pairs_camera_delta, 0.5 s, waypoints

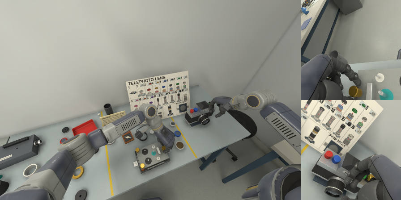R 345 69 651, 0 70 71, -28 -68 68, 21, tips 14 29 124, 23 64 125, 7 65 125, -10 40 66, -21 39 60. L 72 251 635, 0 71 71, -81 -42 42, 4, tips 1 -32 125, 29 -57 126, 6 -45 71, -10 -42 63, -21 -40 57. Base. Camera 702, 0 -71 -71

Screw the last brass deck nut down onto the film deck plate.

R: position x=-1 y=+0 z=-1 thumb thumb_x=+0 thumb_y=+0 thumb_z=+0 index index_x=+0 index_y=+0 index_z=+1 middle middle_x=+0 middle_y=+0 middle_z=+0 ring ring_x=+0 ring_y=+0 ring_z=+0 little little_x=+0 little_y=+1 little_z=-1 | L: position x=+0 y=+0 z=-1 grip=+6 thumb thumb_x=+16 thumb_y=+3 thumb_z=-1 index index_x=-14 index_y=-2 index_z=+0 middle middle_x=+0 middle_y=+0 middle_z=-1 ring ring_x=+0 ring_y=+0 ring_z=-1 little little_x=+0 little_y=+0 little_z=+0 | base forward=+0 left=+0 turn_left=+0.0
